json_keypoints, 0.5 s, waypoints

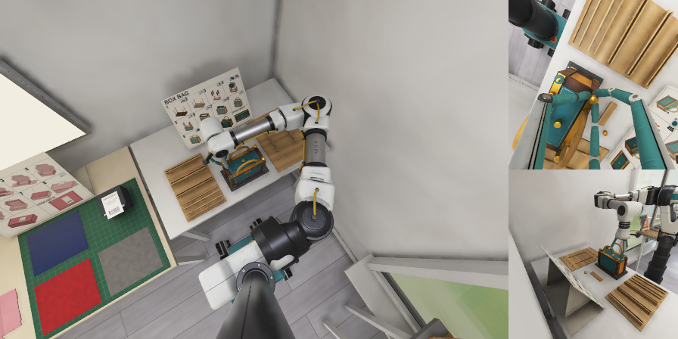R 459 -106 146, -1 1 -100, 100 -1 -1, 14, tips 0 -12 198, 12 2 199, -11 11 199. Base. Camera 34 -35 1106, 31 -18 -93, -50 -87 0
{"arm": {"points": [460.0, -106.4, 265.9, 442.3, -105.4, 146.0, 475.8, -105.9, 145.7], "thumb": [0.0, -11.9, 197.8], "index": [12.2, 2.3, 198.5], "middle": [-10.9, 10.6, 198.8]}, "base": [0.0, 0.0, 0.000]}

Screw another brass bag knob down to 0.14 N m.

{"arm": {"points": [460.7, -106.9, 266.9, 450.2, -105.0, 147.0, 470.1, -107.4, 146.9], "thumb": [1.0, -5.3, 195.6], "index": [-11.0, 6.1, 191.6], "middle": [3.8, -6.2, 191.1]}, "base": [-0.1, 0.0, 0.000]}
